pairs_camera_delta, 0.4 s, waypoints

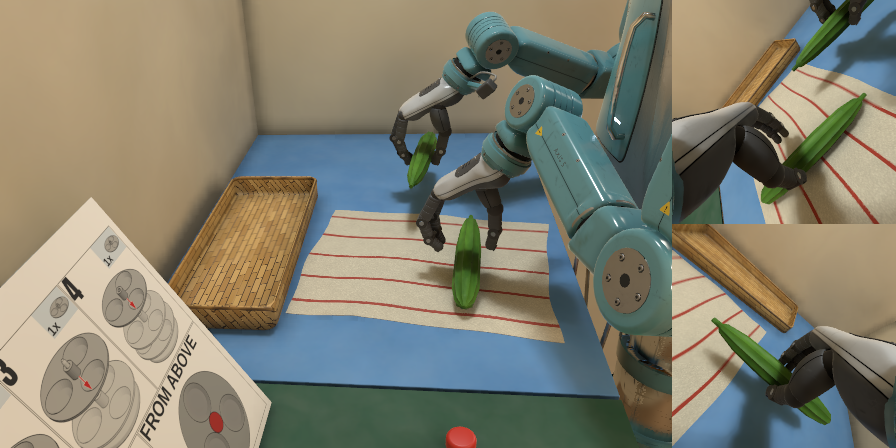R 147 -116 1091, 5 87 49, -97 -8 25, 30, tips 15 23 124, 21 68 125, 4 69 125. L 183 22 899, 14 88 46, 93 4 -36, 57, tips 15 -11 125, 21 -83 125, 4 -83 125. Base. Camera 528, -6 -87 -49

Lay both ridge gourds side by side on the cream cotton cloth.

R: position x=+0 y=+7 z=-11 rotation rx=+0.1 ry=+0.0 rz=+0.0 grip=-14 thumb thumb_x=+1 thumb_y=+14 thumb_z=-3 index index_x=+0 index_y=-9 index_z=-2 middle middle_x=+0 middle_y=-4 middle_z=-1 | L: position x=-27 y=+24 z=-67 rotation rx=+3.8 ry=+21.8 rz=+16.5 grip=+1 thumb thumb_x=+0 thumb_y=+0 thumb_z=+0 index index_x=+0 index_y=-1 index_z=+0 middle middle_x=+0 middle_y=-1 middle_z=+0
